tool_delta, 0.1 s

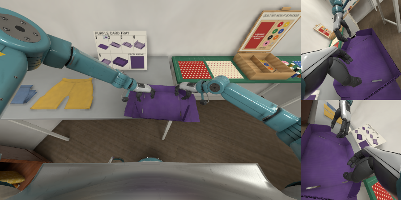R 185 497 378, -11 99 9, -75 -14 65, 27, tips 15 25 124, 21 67 125, 4 67 125. L -26 503 363, 6 100 3, -95 7 -31, 62, tips 16 -8 124, 21 -85 125, 4 -86 125. Base. Head 0 55. Camera 600, 0 82 57, 100 0 0

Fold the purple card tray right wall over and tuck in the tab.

R477463495488502492499i500500500m499500500 L498484504496502513499m500501500 B500500500
